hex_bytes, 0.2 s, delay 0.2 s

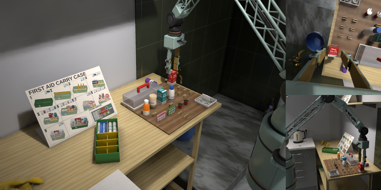R 201 719 1524, 0 100 0, -67 0 -75, 70. Camera 847, 0 52 85, 100 0 0

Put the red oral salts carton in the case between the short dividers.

8037FF8197FD80A7FFC26
